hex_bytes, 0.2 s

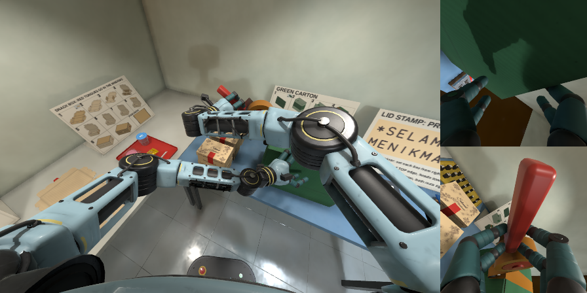R 70 324 496, 65 21 73, 39 -92 -8, 16, tips 19 -15 127, 19 17 130, -19 13 129, -19 -20 129. L 286 438 294, 92 14 38, -12 -80 59, 80, tips 19 48 131, 19 -48 131, -19 -48 131, -19 48 131. Base. Head 6 49. Camera 670, 0 75 66, 100 0 0

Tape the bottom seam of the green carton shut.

8A59037A7882814A8BFDD8087FD80D8008008008008008008008008007F281080080080080069B800800800800800800800800800800800800800800800800800
